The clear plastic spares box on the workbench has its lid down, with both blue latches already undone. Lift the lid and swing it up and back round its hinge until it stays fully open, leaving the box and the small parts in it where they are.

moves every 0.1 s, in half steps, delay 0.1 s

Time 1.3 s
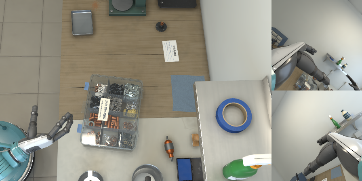C568 R450766340528499596593475472096t515488623i521606624m504606625e353801274 L372754457558505419419508442096t515512623i521394624m504394625e261789470

hold
R504506504498500500500t500506501i500494501m500494500
R511516512494502498500t500511501i500489501m500488500
R519532521488504497500t500511501i500488501m500488500
R525546531480506497500t500512500i500488500m500488500
R528556543474508495500t500512500i500489500m500488500
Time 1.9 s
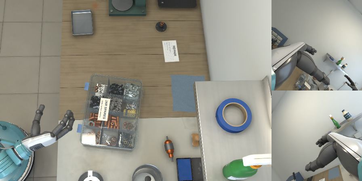C568 R452771343530504595592472472080t515499624i521594626m504595625e355804276 L372754457558505419419508442096t515512623i521394624m504394625e261789470

R530562551470510493500t500512500i500489500m500488500
R524562553466512492500t500513500i500489500m500488500
R518558553464512494500t500511500i500489500m500488500
R512550553466512494500t500505500i500498500m500497500
R506544554466510494500t501509499i500493499m500496499
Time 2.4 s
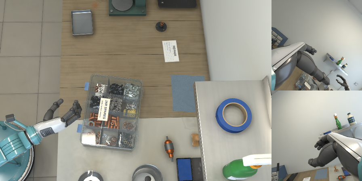C568 R459788357540529587587458474045t515517624i521576626m504576625e359816293 L372754457558505419419508442096t515512623i521394624m504394625e261789470

R500540554466510494500t500499500i500496500m500497500e497522564
R494534552466510494500t500503500m500496500e496516550
R490530550464512492500t500511498i500493499m500496499e496512542
R488526549464512492500t502526494i499484496m500492498e494510542
R486522547466510492500t500501500i500499500m500499500e494508542
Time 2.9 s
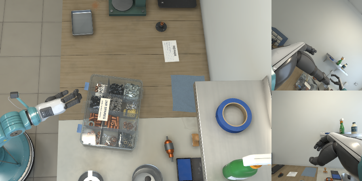C568 R459798370551551569581445481030t515525623i521569625m504572625e359822309 L372754457558505419419508442096t515512623i521394624m504394625e261789470

R482520545466510494500t499491502i500506501m500502501e492508542
R480518545466510494500e494506540
R480516543466512494500e496504538
R480516541466512494500e498502534
R482512539466510492500e503502530
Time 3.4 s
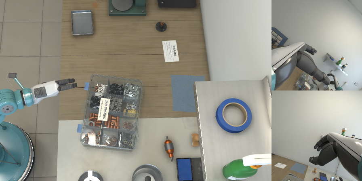C568 R454804381561566544576435492035t515522624i521572625m504572625e357823320 L372754457558505419419508442096t515512623i521394624m504394625e261789470

R482512535466510492500e509502526
R483512533466510494500e515502521
R485510529470510493500e521500515
R489506523474508493500e526500509
R493506514482506497500e526500503
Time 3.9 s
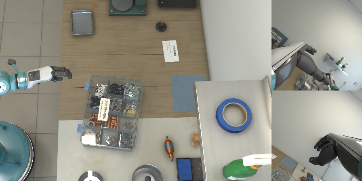C568 R450807389569571517571430505036t515521625i521572625m504572625e360824327 L372754457558505419419508442096t515512623i521394624m504394625e261789470

R498506508488504499500e524500499
R500504504492502498500e516500497
R500500502
hold
hold
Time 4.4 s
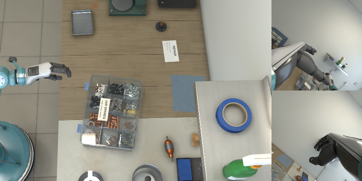C568 R450808391570570509570429510036t515521625i521572625m504572625e365824327 L372754457558505419419508442096t515512623i521394624m504394625e261789470

R500502500
R500506500e508504494 L500504500
R500514500e519512487 L500512500e502516498
R500520500e527520485 L500522500e504526498
R500528500e527528485 L502528500e502534500
R500536500e525534487 L500536500e502540500
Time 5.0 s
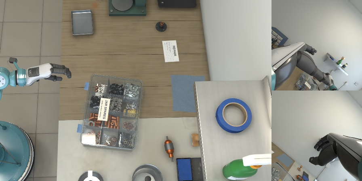C568 R450811391570571509570429509036t515521625i521572625m504572625e368826325 L372757457558505419419508442096t515512623i521394624m504394625e261792470

R500542500e523538487 L500542500e502546500
R500548500e523538485 L500550500e500548498
R502552500e521538485 L500552500e500550496
R502548500e518538489 L500546500e500548498
R500542500e512540495 L500542500e502544502
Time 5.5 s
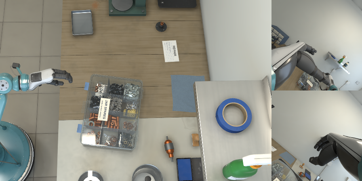C568 R450823391570571509570429510036t515521625i521572625m504572625e374836321 L373769457558505419419508442096t515512623i521394624m504394625e262804469

R500542500e504542498 L500544502e500544502
R500544500e500542500 L500544502e500544500
R500540500e500542500 L500540500e502542502
R500542500e500542500 L500542500e502544502
R500542500e502542502 L500542502e500544502
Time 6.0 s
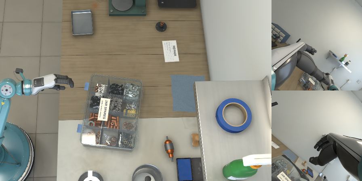C568 R450834391570571509570429510036t515521625i521572625m504572625e375847320 L373781457558505419419508442096t515512623i521394624m504394625e262816469

R500542500e500542500 L500542500e500544502
R500540500e500542502 L500540500e500542502
R500540500e500542502 L500540500e500542504
R500542500e502542500 L500542500e500544502
R500542500e502542500 L502542500e502544502
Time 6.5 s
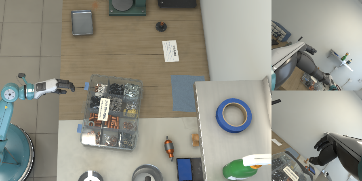C568 R450846391570571509570429510036t515521625i521572625m504572625e375858320 L373792457558505419419508442096t515512623i521394624m504394625e262828470

R500542500e502542502 L502542500e502542504
R500542500e500542502 L500542500e500544504
R500544500e500542500 L500546500e500544502
R500542500e500542500 L500542500e500544504
R500542500e502542502 L500542500e500544504
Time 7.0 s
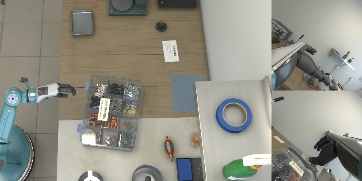C568 R450857391570571509570429510036t515521625i521572625m504572625e376870320 L373804457558505419419508442096t515512623i521394624m504394625e262840471

R500542500e502542502 L500542500e500544504
R500542502e500542502 L500542500e500544504
R500542500e500542502 L500540500e500542506
R500542500e500542500 L500542500e500544506
R500542500e502542500 L500542500e502544504
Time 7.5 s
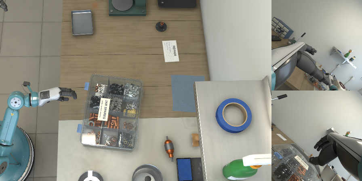C568 R450868391570571509570429510036t515521625i521572625m504572625e376881320 L373815457558505419419508442096t515512623i521394624m504394625e262851472

R500542500e502542500 L500542500e500544504
R500544500e500542500 L500544500e500544504
R500542500e500542500 L500542500e500544506
R500538500e502542502 L500538500e502542508
R500532500e504542504 L500530500e502540510
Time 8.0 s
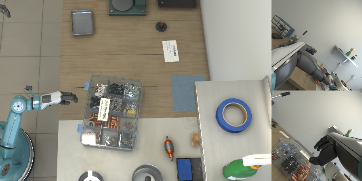C568 R450880391570571509570429510036t515521625i521572625m504572625e376893320 L373826457558505419419508442096t515512623i521394624m504394625e262863473

R500524500e504536504 L498524500e502532510
R500516500e502524502 L498516498e502522506
Le502512502
hold
hold
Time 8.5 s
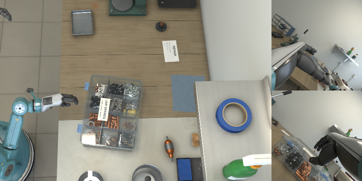C568 R450885391570571509570429510036t515521625i521572625m504572625e377900321 L372832457558505419419508442096t515512623i521394624m504394625e263870475

hold
R500504500
R502516500500500498500
R506532500502500496500
R512550499502502492500
R522560501502502490500
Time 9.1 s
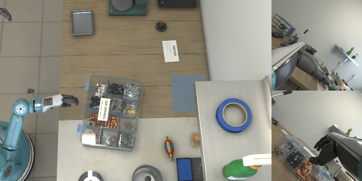C568 R450889391571569509569428509036t515521625i521572625m504572625e376900319 L372832457558505419419508442096t515512623i521394624m504394625e263870475

R536548502502502492500
R546530502502500494500
R544514502
R538502502e530496503
R526490501
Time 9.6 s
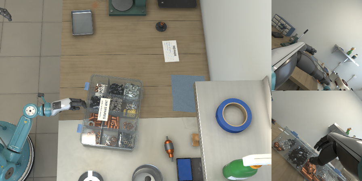C568 R460899391576564509564423507036t515521625i521572625m504572625e379900318 L372832457558505419419508442096t515512623i521394624m504394625e263870475

R514482499
R508476500
R508468500
R516456499
R524442497
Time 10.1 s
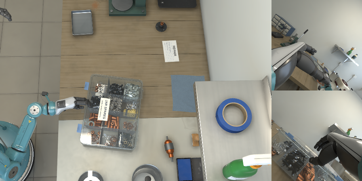C568 R464894391576565509564424508037t515520625i521572625m504572625e383899319 L372832457558505419419508442096t515512623i521394624m504394625e263870475

R534426496498500504500e551492520
R542412494498500510500t500502499e569486531
R548406494499500512500e580480540
R554406494499500514500t501503499e586472548
R562408491499500516500e590460550
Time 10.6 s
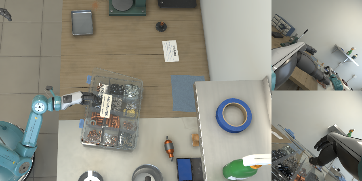C568 R474873390572569509569428508037t515520624i521572625m504572625e398896326 L372832457558505419419508442096t515512623i521394624m504394625e263870475

R568414489499500516500t500502500e590450548
R575422487497500516500
R583430486497500516500
R590438488499500514500
R594446488500500510500t499498501i500504500m500503500
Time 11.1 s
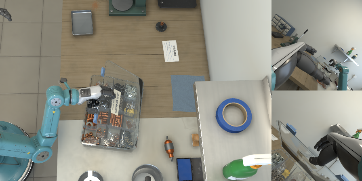C568 R492852387560579507579439510035t516522624i521572625m504572625e421883338 L372832457558505419419508442096t515512623i521394624m504394625e263870475

R599458486500500506500t499490501i500510500m500509500
R603468485t499487500i500511500m500510500
R606480487t500487499m500508500
R606492487500502500500t500491499
R606504487
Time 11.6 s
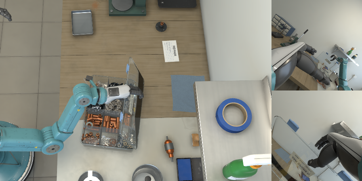C568 R519841383555583507583444510057t515510624i521582625m504582625e435866343 L372832457558505419419508442096t515512623i521394624m504394625e263870475

R606512487500500498500t500499500
R596520490t500504500
R582526490
R562526493t500504500
R544520496
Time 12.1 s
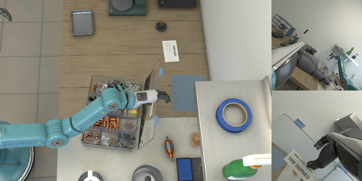C568 R545844380554584507583445509060t515508624i521583625m504583625e441852347 L372832457558505419419508442096t515512623i521394624m504394625e263870475

R524514501
R512508501
R504506502i500499500
hold
R500502502
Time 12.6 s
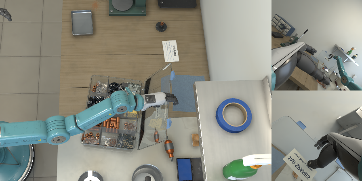C568 R551847379555583506583445509059t515510624i521584625m504583625e442847348 L372832457558505419419508442096t515512623i521394624m504394625e263870475

hold
hold
hold
hold
hold
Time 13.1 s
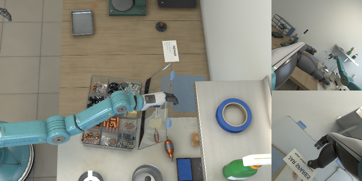C568 R552847379555583506583444509059t515510624i521584625m504583625e442847348 L372832457558505419419508442096t515512623i521394624m504394625e263870475

hold
Ri501499501
hold
R500498500t500497500i501502500m500503500
R504486500t500492500i500508500m500509500
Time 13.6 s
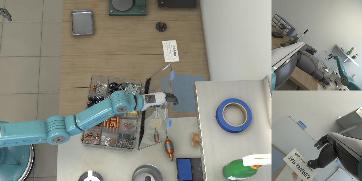C568 R552847379555583506583444509059t515510624i521584626m504583625e442847348 L372832457558505419419508442096t515512623i521394624m504394625e263870475

R506472500t500488500i500514499m500512500
R506454498i500511500
R500442498i500505500
R480436497i499500500
R458438496500500502500
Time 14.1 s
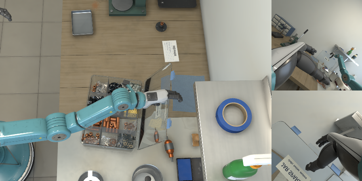C568 R552838379555583506583444509083t515498624i522597626m504595625e444841350 L372832457558505419419508442096t515512623i521394624m504394625e263870475

R436448493
R420458492500500504500
R409470490
R407480488
R407486488498500502500e491536476
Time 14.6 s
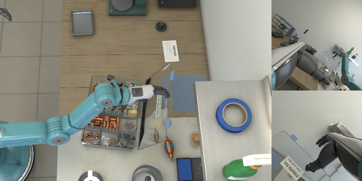C568 R535825378554584507583446509083t515497624i521596625m504596625e443848347 L372832457558505419419508442096t515512623i521394624m504394625e263870475

R409490488
R421494490
R438498493500500504500
R458500496
R474500497
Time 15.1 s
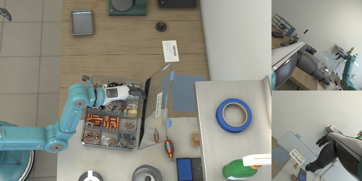C568 R513822375554584506584446510083t515497624i521596625m504596625e440856342 L372832457558505419419508442096t515512623i521394624m504394625e263870475

R488500499
R496500500
hold
hold
hold
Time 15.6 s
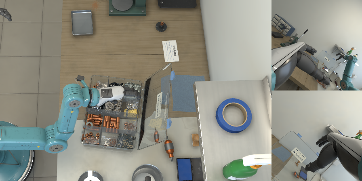C568 R509822375553585506584447510083t515497624i521596625m504596625e440857342 L372832457558505419419508442096t515512623i521394624m504394625e263870475

hold
hold
hold
hold
hold
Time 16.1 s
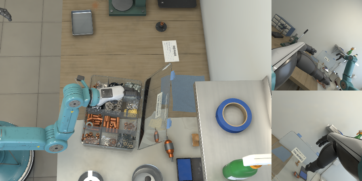C568 R509822375553585506584447510083t515497624i521596625m504596625e440857342 L372832457558505419419508442096t515512623i521394624m504394625e263870475

done
